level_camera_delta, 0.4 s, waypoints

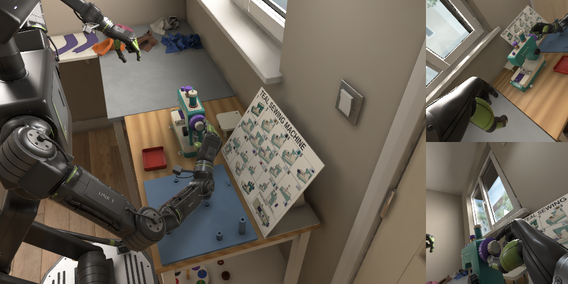R -54 760 981, -30 1 95, 62 -76 20, 23, tips 15 20 124, 15 74 126, 6 44 74, -10 40 66, -21 39 59. L -340 674 1331, 17 99 -2, -98 17 13, 29, tips 15 -16 124, 15 -77 125, 6 -43 74, -10 -40 66, -21 -39 60. Base. Camera 930, -1 64 77, 100 1 0

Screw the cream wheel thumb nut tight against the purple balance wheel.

R501499500500500501492t500506500i501491499m500500500l500500500 L500500500t500501500i500500500m500500500l500500500
